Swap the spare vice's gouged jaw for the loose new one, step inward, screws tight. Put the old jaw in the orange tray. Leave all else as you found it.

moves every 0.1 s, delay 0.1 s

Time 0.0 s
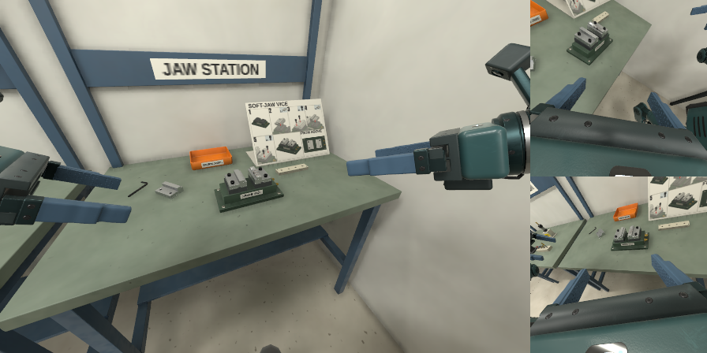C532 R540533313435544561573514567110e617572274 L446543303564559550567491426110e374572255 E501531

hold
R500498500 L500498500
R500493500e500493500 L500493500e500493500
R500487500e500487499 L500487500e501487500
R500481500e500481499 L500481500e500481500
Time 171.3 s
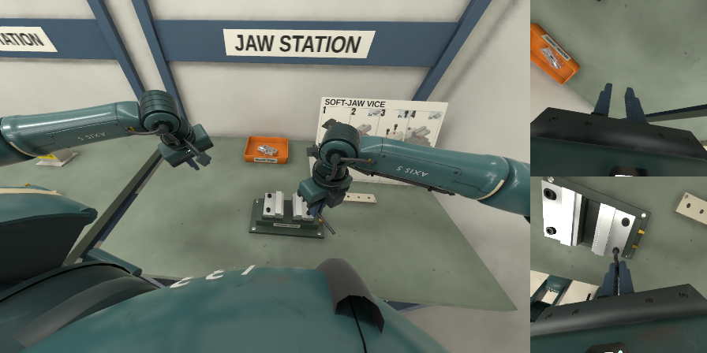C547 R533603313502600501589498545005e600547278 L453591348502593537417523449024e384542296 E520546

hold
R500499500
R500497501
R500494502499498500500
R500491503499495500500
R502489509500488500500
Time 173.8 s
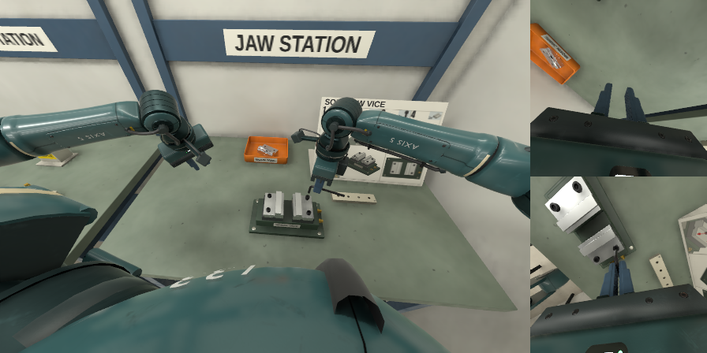C547 R537599328501600501539499592005e596544280 L453591348502593537417523449024e384542296 E520546

R500508500
R500505500
R500503500
R501502499500501500500
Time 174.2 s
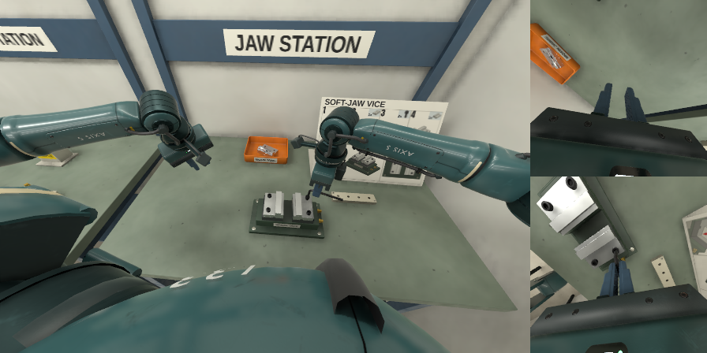C547 R537602328501600501540499592005e596545280 L453591348502593537417523449024e384542296 E520546

hold
R502502500500500499500
R501502502499498499500
R499502502499499499500
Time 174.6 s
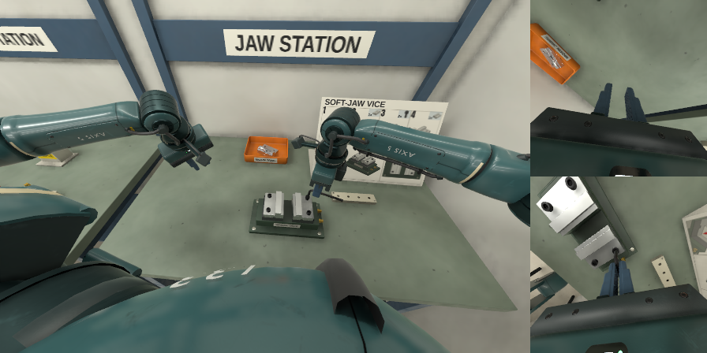C547 R537602328500600502540498592005e596545280 L453591348502593538417523449024e384542296 E520546

R497502500500502500500
R498503498500501500500
R500503497500498500500
R502503498500499500500
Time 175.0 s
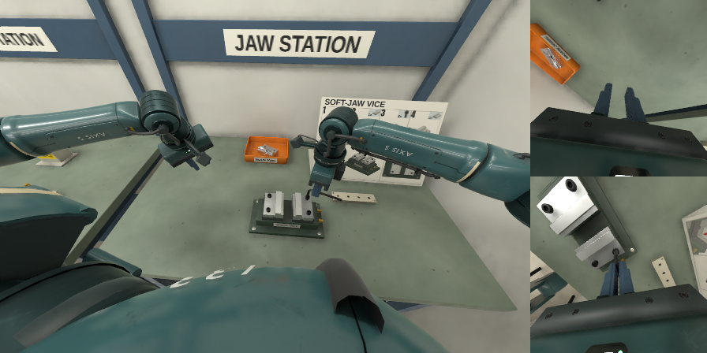C547 R536602328501600502540498592005e596545280 L453591348502593537417523449024e384542296 E520546

R503503499499502499500
R502503500499501499500
R501502502499498499500
R500502501
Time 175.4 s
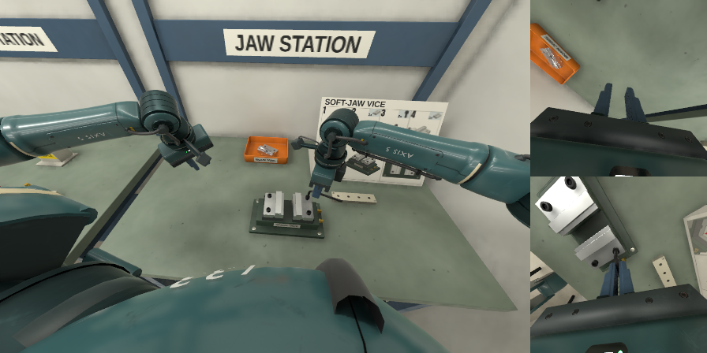C547 R537603328501600501540499592005e596546280 L453591348502593537417523449024e384542296 E520546

R500502500500501500500
hold
hold
R500502500500500500514
